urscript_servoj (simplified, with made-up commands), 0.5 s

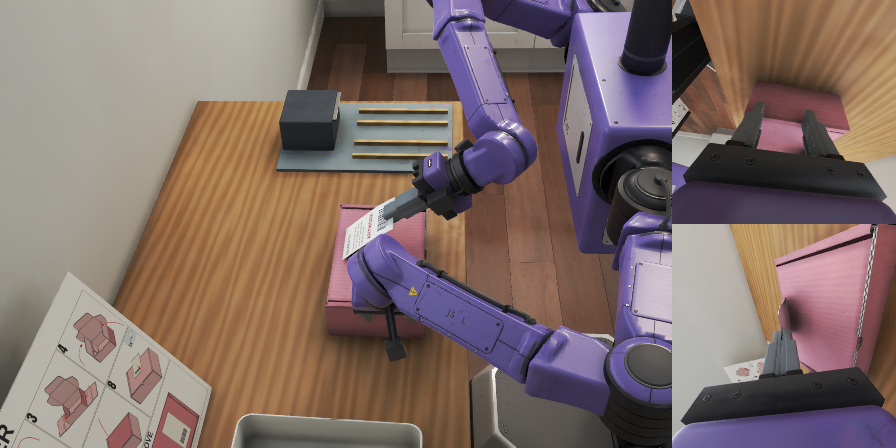R joints 118 -7 76 110 -83 -109 65, 420 120 150, 81 0 -59, -59 0 -81, 0. L joints 91 84 89 119 -42 -90 -31, 420 272 82, 0 -43 -90, 100 0 0, 54. Torso joints 656. Base. Camera 365 1026 980, 12 -72 -68, -99 -10 -7
right: servoj([2.0529, -0.1180, 1.3333, 1.9128, -1.4443, -1.9032, 1.1310])
right: rq_move(254)
left: servoj([1.5886, 1.4615, 1.5471, 2.0785, -0.7379, -1.5649, -0.5444])
left: rq_move(108)
set_torso([0.656])
set_base([0.000, 0.000, 0.0000])

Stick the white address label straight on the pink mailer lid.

right: servoj([2.0243, -0.1819, 1.2798, 1.9434, -1.4631, -1.9169, 1.2448])
right: rq_move(255)
left: servoj([1.5819, 1.4596, 1.5407, 2.0840, -0.7633, -1.5527, -0.5472])
